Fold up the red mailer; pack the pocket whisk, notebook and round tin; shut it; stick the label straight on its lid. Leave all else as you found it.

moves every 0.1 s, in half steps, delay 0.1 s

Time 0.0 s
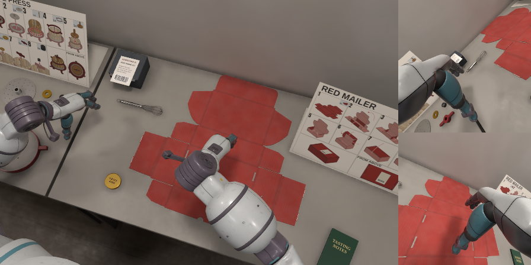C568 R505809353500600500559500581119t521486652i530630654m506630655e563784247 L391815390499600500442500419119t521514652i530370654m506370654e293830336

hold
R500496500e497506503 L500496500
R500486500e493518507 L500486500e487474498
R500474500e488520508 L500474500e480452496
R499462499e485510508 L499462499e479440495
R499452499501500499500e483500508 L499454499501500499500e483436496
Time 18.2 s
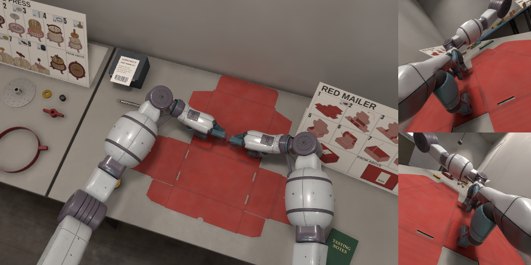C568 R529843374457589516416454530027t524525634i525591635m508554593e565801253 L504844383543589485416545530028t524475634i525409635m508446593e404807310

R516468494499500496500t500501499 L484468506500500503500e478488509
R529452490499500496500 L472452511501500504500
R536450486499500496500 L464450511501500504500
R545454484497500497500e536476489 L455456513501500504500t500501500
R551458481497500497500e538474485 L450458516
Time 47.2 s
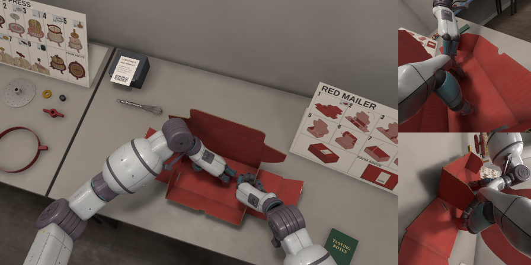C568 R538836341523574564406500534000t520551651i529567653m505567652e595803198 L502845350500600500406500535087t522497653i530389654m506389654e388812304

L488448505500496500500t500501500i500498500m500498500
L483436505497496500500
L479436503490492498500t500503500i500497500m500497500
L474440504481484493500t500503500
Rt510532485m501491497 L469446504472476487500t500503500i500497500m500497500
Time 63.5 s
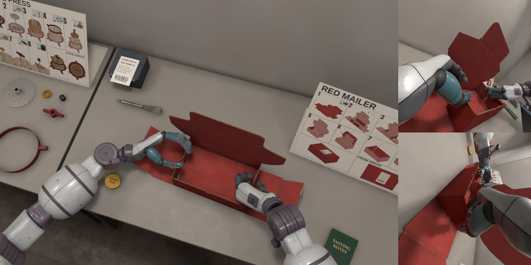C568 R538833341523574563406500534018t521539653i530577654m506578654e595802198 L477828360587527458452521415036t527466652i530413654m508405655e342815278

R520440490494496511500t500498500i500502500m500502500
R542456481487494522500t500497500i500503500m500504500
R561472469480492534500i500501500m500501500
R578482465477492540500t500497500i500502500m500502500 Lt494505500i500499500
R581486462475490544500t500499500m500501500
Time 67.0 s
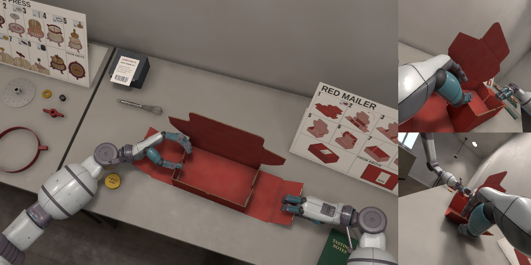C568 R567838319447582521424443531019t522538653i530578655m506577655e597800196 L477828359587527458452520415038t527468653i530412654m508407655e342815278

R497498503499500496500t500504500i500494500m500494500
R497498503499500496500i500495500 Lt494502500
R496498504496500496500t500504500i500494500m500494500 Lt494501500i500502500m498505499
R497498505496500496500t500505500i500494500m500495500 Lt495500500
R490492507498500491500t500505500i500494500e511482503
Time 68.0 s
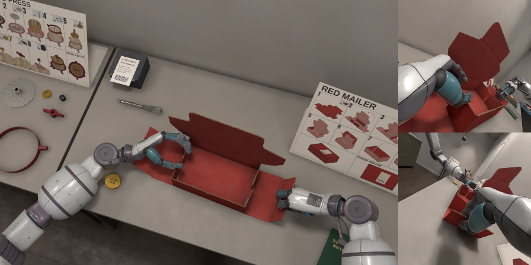C568 R560831322468594513413466535000t522548652i530565654m506566654e602791199 L477828359587527458452520415038t527468652i530412654m508407654e342815278

R458470519485500465500
R456472520484500464500 Lt494502500i500501500
R452472522486500464500 Lt495501500m498505499
R451474523486500467500
R448478523486500467500
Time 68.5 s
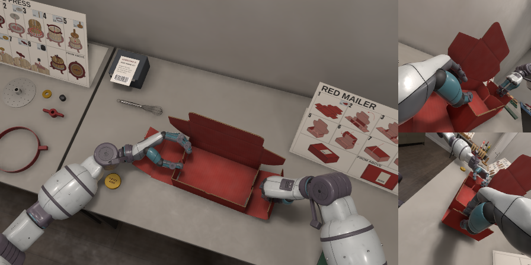C568 R551823326502600500407502538000t522548652i529565654m506566654e603782214 L477828359587527458452521415038t527468652i530412654m508407655e342815278

R446480524486500470500 Lt494502500
R446482524490498474500e475478577
R446486524493500480500
R448490523494500484500
R451496523494500487500
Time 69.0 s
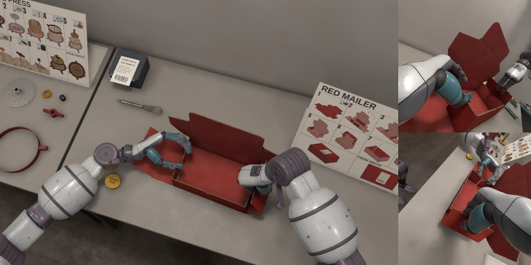C568 R538817331528596490412530536000t522548652i529565654m506566654e597777233 L477828359587527458452521415038t527468652i530412654m508407655e342815278

R461498519493500490500 Lt494503501
R478500512
Li500499500
Lt494503500m498504499
R504504502501500504500t502515495i500489496m500493497 Lt494504500
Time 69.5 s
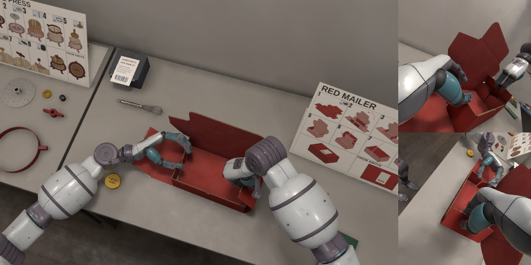C568 R531815334535592486415538535000t522548652i529566654m506566655e592775243 L477828359587527458452520415038t527468653i530412654m508407655e342815278

R510504499502500509500t500503499i500498499m500499499
R517502495504500513500t500499500i500501500m500501500 Lm498503500
R522500494505500514500 Lt494503500m498504500
R524502494505500514500 Lt494502500
R524502494505500514500
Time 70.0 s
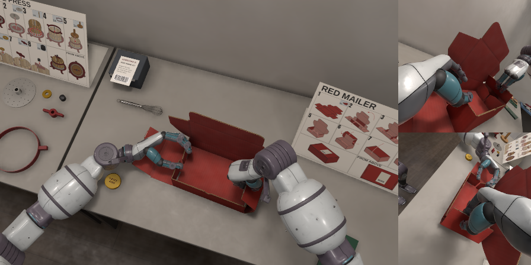C568 R533815332528595489412531536001t521546652i529568654m506568655e595777238 L477828359586527458452520415039t527468653i530411654m508407655e342815278

R524496494506500519500t500498499i500502499m500502499
R529484493510500526500t500493500i500508499m500508499
R536472492512500535500t500496501i500505500m500505500
R546466488516500542500t500494501i500506501m500506500
R559470485517500546500t500495501i501504501m500504500
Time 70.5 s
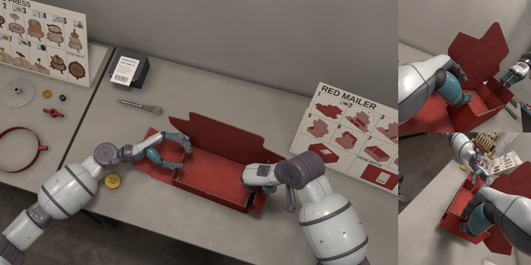C568 R540811330508600497408508537012t521541652i529573654m506574654e600779225 L477828359587527458452520415038t527468652i530411654m508407655e342815278

R576488477516500545500t500493500i501507500m500507500e525516411
R589504471515502543500t500497500i501503500m500503500e519516410
R598516466515502543500t500496500i500504500m500504500e510522413
R600524464518500543500e501530426
R590538468516500542500t500495500i500505500m500505500 Lt494503500
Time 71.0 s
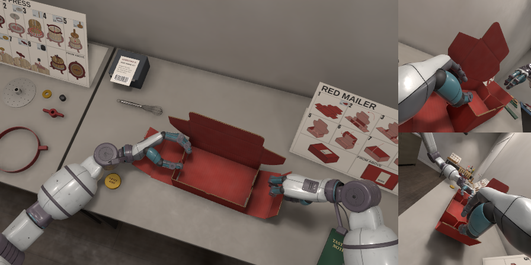C568 R558807323469594513413466536025t521535653i530580654m506580654e606784202 L477828359587527458452520415039t527468652i530411654m508407655e341815278

R572552476515500540500t500497500i500503500m500503500
R550570484514500539500t500496500i500504500m500504500
R533584492512500537500t500498500
R516586497511498533500t500498500i500503500m500503500e457558515
R507574499510498526500
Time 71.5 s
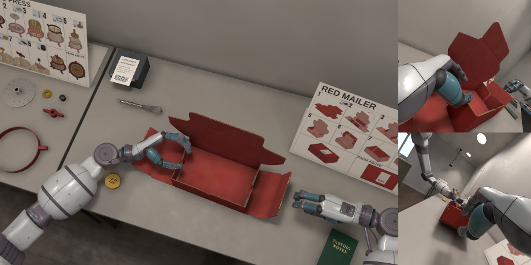C568 R574820317437573526432432528036t521529653i530585654m506586654e599797194 L477828359587527458452520415039t527468652i530411654m508407655e341815278

R503554500505500517500i500502500 Lt494502500
R500532503502500509500 Li500501500
R500514503501500504500
hold
hold
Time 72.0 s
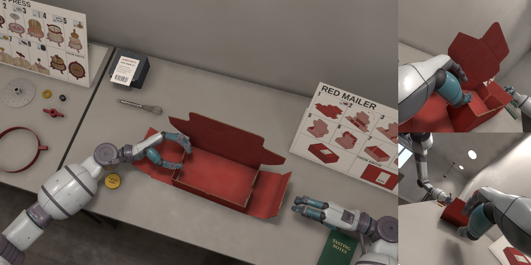C568 R575831317427561530443421523039t521529653i530588654m506587654e592805197 L477828359587527458452520415038t527468652i530412654m508407655e341815278

Li500499500
R496504504m500501500
R488504508 Lt494503500
R477506513t501499500i500501500
R467508517 Lt494502500i500501500
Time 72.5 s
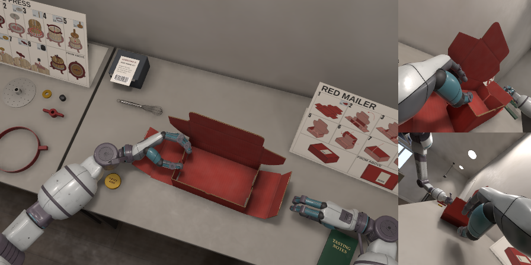C568 R573832317427561530443421523039t521528653i530588654m506588654e592806197 L477828359587527458452520415039t527468652i530411654m508407655e342815278

R455510519t500498500i500501500m500501500e493510507 Lt494501500
R443510524500498500500i500501500 Lt494500500i500502500
R438508526t500497500i500503500m500503500
R439504528m500503500 Lt494501500i499500500
R445498525500500503500t500497500m500504500 Lt494502500i500499500
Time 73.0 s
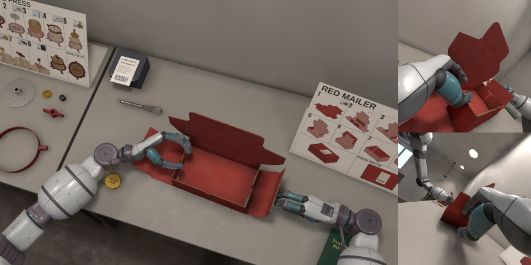C568 R559834323427561529443421523044t521526653i530591654m506590654e589809199 L477828359587527458452520415037t527468652i530413654m508407655e341815278

R446494524501500504500t500496500i500504500m500504500e488512508 Lt494503500i500498500
R452488522503502506500t500497500m500502500e488510505 Lt494504501
R459476518504502510500t500496500i500506500m500503500e486512505
R464470516504500510500t500498500m500502500 Lt494502500
R461478516504500507500t500497500i500507500m500503500 Lt494502500
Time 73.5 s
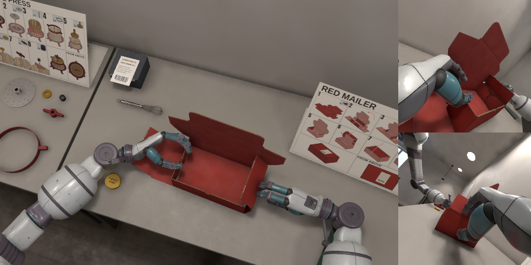C568 R547829328423556531448417521053t521521653i530595654m506595654e585813202 L477828359587527458452520415039t527469653i530411654m508408655e342815278

R456486520501500501500i500503500 Lt494503500
R456498520497500494500i500499500
R459504520492500485500t501500500i500497500
R464508516490500477500t500501500e524476508
R471508513489500470500t500502500i500498500
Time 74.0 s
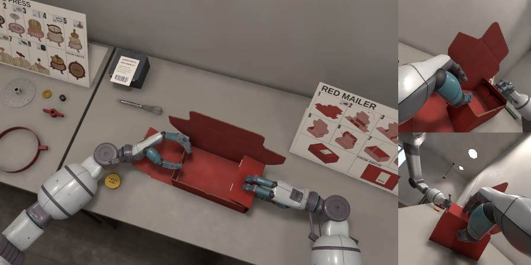C568 R536827332426561529443421523058t521519653i530597654m506597654e583814205 L477828359587527458452520415039t527469652i530411654m508408655e342815278

R477510510490502468500t500504500i500498500m500499500
R481510512493502468500t501506500i500497500m500498500
R485512513500502465500m500497500 Lt494502500
R489510512505502461500i500497500
R492512512508504461500t498503500
